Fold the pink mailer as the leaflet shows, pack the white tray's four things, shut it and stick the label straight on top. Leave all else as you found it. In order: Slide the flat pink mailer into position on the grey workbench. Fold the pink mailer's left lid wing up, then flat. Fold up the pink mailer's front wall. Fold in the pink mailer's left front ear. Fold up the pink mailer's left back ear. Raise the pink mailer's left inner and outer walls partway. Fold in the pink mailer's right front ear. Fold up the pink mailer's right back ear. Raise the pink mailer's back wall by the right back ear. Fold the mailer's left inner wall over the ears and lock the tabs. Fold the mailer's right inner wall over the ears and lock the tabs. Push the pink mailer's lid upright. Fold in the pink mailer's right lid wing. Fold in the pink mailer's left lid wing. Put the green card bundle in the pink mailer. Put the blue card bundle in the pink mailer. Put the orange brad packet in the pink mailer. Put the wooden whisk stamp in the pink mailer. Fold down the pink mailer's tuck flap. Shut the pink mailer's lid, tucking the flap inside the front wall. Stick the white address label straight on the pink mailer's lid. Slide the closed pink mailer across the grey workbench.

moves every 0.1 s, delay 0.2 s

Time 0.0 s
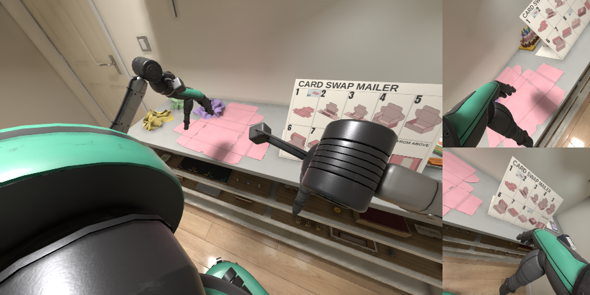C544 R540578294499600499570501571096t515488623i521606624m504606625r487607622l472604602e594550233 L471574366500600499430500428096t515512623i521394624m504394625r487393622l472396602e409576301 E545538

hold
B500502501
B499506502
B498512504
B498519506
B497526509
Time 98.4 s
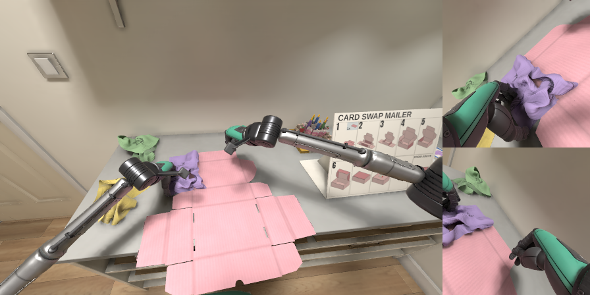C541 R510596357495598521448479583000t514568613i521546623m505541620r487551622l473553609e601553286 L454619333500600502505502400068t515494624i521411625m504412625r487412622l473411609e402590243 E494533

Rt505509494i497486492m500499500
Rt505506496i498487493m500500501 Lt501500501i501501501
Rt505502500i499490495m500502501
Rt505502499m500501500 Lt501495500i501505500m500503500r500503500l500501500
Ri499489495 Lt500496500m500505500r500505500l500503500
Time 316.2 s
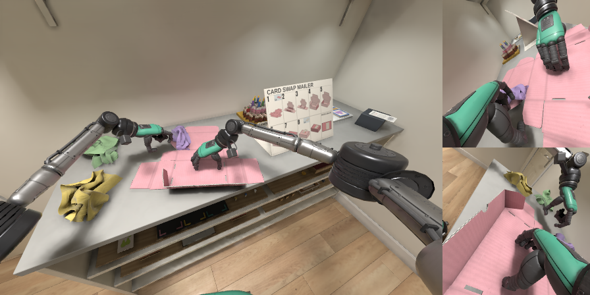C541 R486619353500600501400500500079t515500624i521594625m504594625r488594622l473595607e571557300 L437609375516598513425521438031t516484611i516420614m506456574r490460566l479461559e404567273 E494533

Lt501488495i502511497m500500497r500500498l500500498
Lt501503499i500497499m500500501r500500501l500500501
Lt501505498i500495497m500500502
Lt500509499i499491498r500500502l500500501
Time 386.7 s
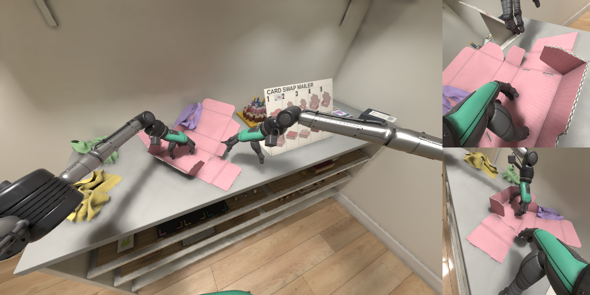C541 R524600352500600501413499549096t515480618i521614619m503614621r488615617l472612597e607539284 L458618373500600501410500456067t515494624i524412625m506412625r490460566l479461560e419563284 E494533

hold
Lm500495502
hold
Li499494499
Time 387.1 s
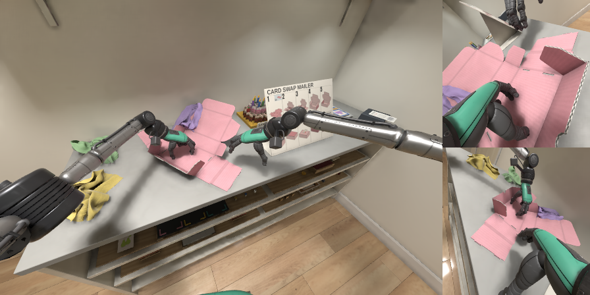C541 R525600351500600501413499549096t516480618i521614619m504615621r488615617l472612597e607539284 L458618373500600501410500456067t515495625i524413626m506412625r490460566l479461560e420563284 E494533

R500502504
R500503505 Li500494499m500494501
Li501501500m500493502
Lt500499500
Lt500495500i500505501m500499501
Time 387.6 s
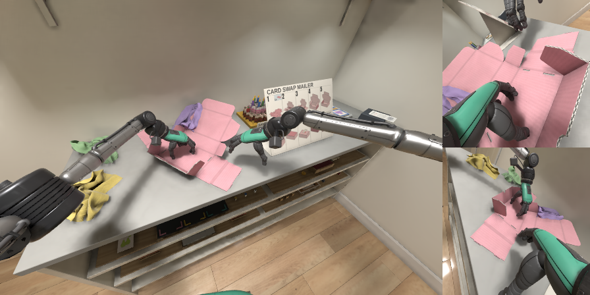C541 R525600351500600501413500549096t516480618i521614619m504615621r488615617l472612597e607539284 L458618373499600501411499455071t515496625i523407625m507414624r490460566l479461560e419563284 E494533

Lt500489500i500508501m499503501r500500497l500500498
R500492502 L498506499t500484500i500510501m499505500l501500497e501495501
R500480502 L497495499t500487500r500500497
R503469503500502500500 L497481499t500495499m500501500r500500497l501499497
R507465503500504500500 L499468499t500511500i500499500m500494501r500500502l500500502
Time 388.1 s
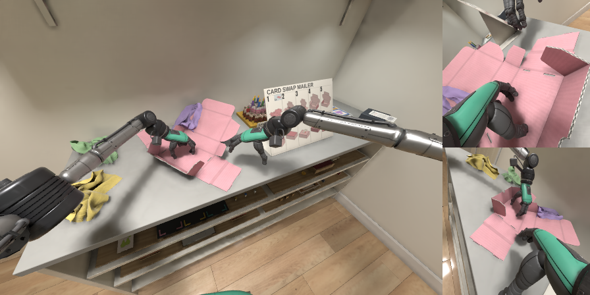C541 R525597351500600501413499549096t516480618i521614619m504615621r488615617l472612597e607538283 L457618372498600499411498455053t515483625i523413626m506418624r490460563l479461557e419561283 E494533

R507472502500504500500e502488498 L500472498r500500502l500500503
R504487501
L500499500r500500502
Ll500500501
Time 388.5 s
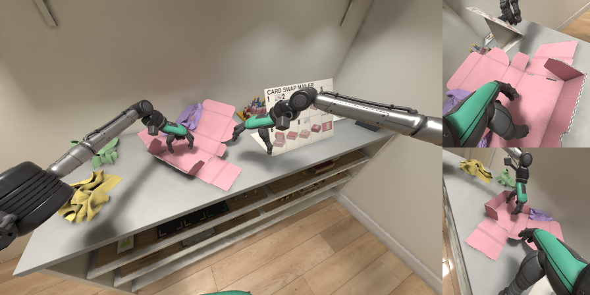C541 R527586352500600501415499553096t515480618i521614619m504615621r488615617l472612597e608534282 L457609372497600499411497455066t515493625i523412626m506412625r490460564l479461559e416558284 E494533

hold
hold
R500499499
R500499498
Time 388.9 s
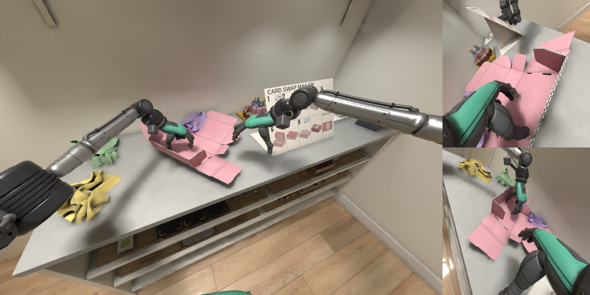C541 R527586352500600500415500553096t515480618i521614619m504615621r488615617l472612597e608534282 L457609372497600499411496455067t515494625i523412626m506412625r490460566l479461560e417558283 E494533

R500499497
hold
hold
hold
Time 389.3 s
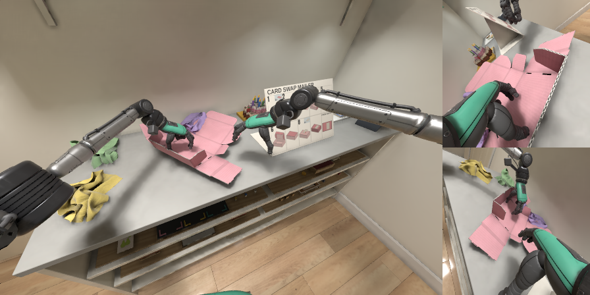C541 R527586351500600500415500553096t515480618i521614619m504615621r488615617l472612597e609534281 L457609372497600499411496455067t515494625i523412626m506412625r490460566l479461560e417558283 E494533

R504490502499502500500 L500486498501499499500t500496500i500504500m500505500
R507483504499504500500 L499474494502497498500t500490500i500510500m500511500
R506485503 L495474483505493495500t500489500i500511500m500512500
L493486470507490492500t500497500i500501500m500502500
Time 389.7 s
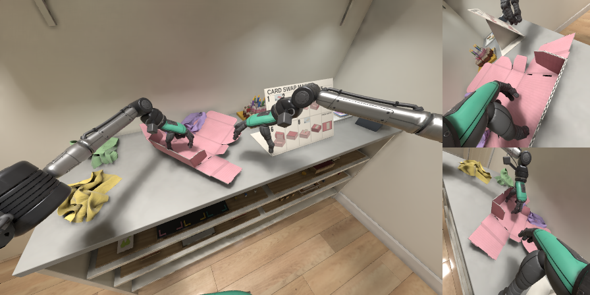C541 R528582352500600500416500555096t515480618i521614619m504615621r488615617l472612597e609533281 L457603371498600500411498454058t515490625i523417626m506417626r490460566l479461560e413557282 E494533

L491495461509488490500t501483497i500508499m500508498r500500498l500500498e447515451
L492499458509487489500t503468491i499517497m500516495r500500497e450510446
L494502460509487489500t504459485i498523495m500522493r500500497l501500497
L496504465509487489500t499513503i501495501m500495502r500500502l500500501
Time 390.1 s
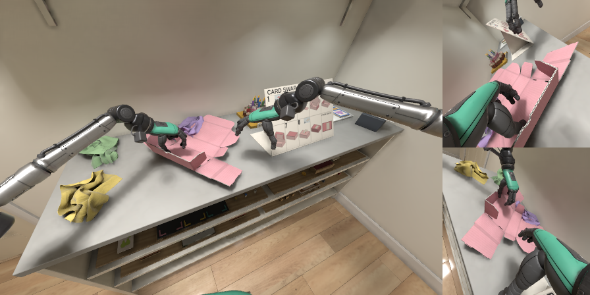C541 R529581353500600500417500556096t515480618i521614619m504615621r488615617l472612597e609533281 L455600357509599513421515441024t516469622i523430625m506430623r490460564l479461558e393563264 E494533

L496505472509487489500r500500502
L496505479509487489500t497530507r500500502l500500502
L497505484509487489500t499511501r500500501
L498504489509488490500
